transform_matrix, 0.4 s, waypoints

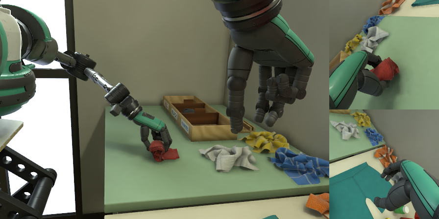R 503 -380 278, -1 1 -100, 89 45 0, 49, tips 15 15 125, 23 79 126, 6 79 126, -10 40 66, -22 39 59. L 470 86 21, 14 -6 -99, -94 30 -15, 8, tips 16 -40 121, 23 -65 124, 6 -62 123, -10 -40 62, -21 -39 57. Base. Camera 312 -685 377, 22 94 -26, 98 -21 4
right matrix: -0.447 0.894 -0.006 0.503 0.894 0.447 0.006 -0.380 0.008 -0.002 -1.000 0.278; gripper: 0.049; thumb: 0.015 0.015 0.125; index: 0.023 0.079 0.126; middle: 0.006 0.079 0.126; ring: -0.010 0.040 0.066; little: -0.022 0.039 0.059
left matrix: -0.305 -0.941 0.144 0.470 -0.952 0.300 -0.056 0.086 0.010 -0.154 -0.988 0.021; gripper: 0.008; thumb: 0.016 -0.040 0.121; index: 0.023 -0.065 0.124; middle: 0.006 -0.062 0.123; ring: -0.010 -0.040 0.062; little: -0.021 -0.039 0.057
base: 0.000 0.000 0.000

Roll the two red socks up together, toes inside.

right matrix: -0.447 0.895 -0.004 0.503 0.895 0.447 0.004 -0.380 0.006 -0.002 -1.000 0.278; middle: 0.006 0.079 0.125; little: -0.021 0.038 0.059
left matrix: -0.305 -0.943 0.133 0.476 -0.952 0.300 -0.052 0.085 0.009 -0.143 -0.990 0.021; gripper: 0.000; thumb: 0.018 -0.056 0.114; index: 0.022 -0.053 0.121; middle: 0.005 -0.051 0.120; ring: -0.010 -0.040 0.058; little: -0.021 -0.040 0.053
base: 0.000 0.000 -0.001
